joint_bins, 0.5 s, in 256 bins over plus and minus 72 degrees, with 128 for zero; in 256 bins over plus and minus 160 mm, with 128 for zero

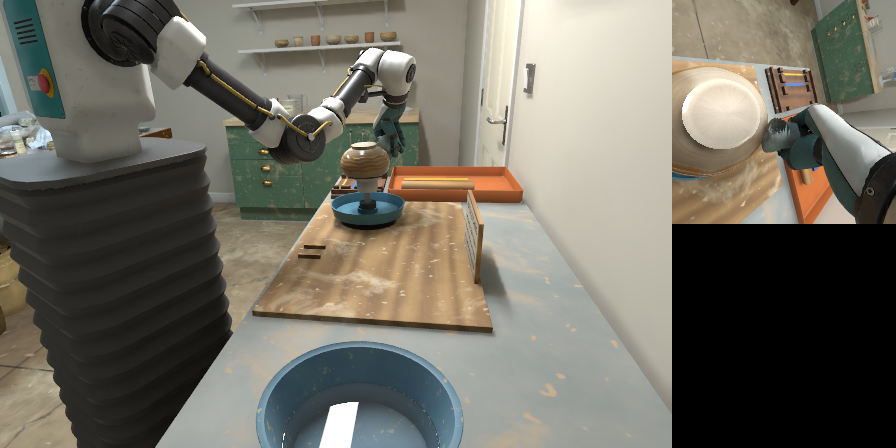R joints 41 19 82 36 -101 -65, 572 -328 174, 12 -29 -95, 44 88 -21, 0, tips 16 46 121, 22 59 125, 4 56 125, -13 51 122, -28 54 109. Torso joints 449. Base. Camera -406 -890 412, 73 58 -36, 60 -80 -5

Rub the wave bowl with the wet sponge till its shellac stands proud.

128 127 128 128 127 127 0 128 128 128 128 128 128 128 128 128 128 128 128 128 128 128 128 128 128 128
